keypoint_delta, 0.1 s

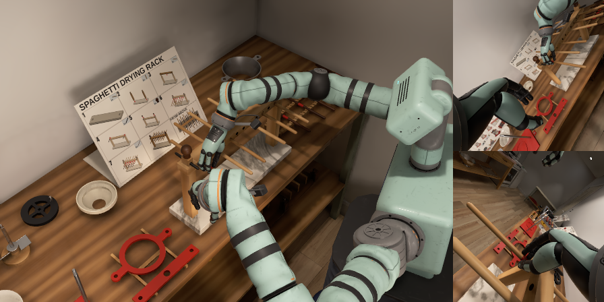R -35 1003 916, -6 100 -8, -63 -10 -77, 12, tips 12 29 105, 17 54 107, 3 53 107. L -38 864 658, 0 100 0, 56 0 -83, 35, tips 12 -16 105, 18 -63 105, 4 -63 105. Base. Camera 1250, 0 72 70, 100 -1 0

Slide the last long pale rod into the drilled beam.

R500500500505501506495499494t500495500i500502499m501502499 L500500500497500504502500496t500501500i500499500m499500501 B500500500
